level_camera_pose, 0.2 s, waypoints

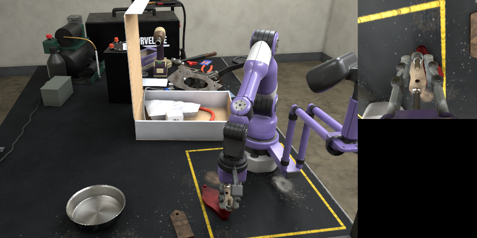R 126 595 654, 0 100 0, -100 0 -2, 21. Camera 658, 0 48 88, 100 0 0
R531649413500600500400500498021

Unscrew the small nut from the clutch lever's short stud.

R531649413500600500401500517010
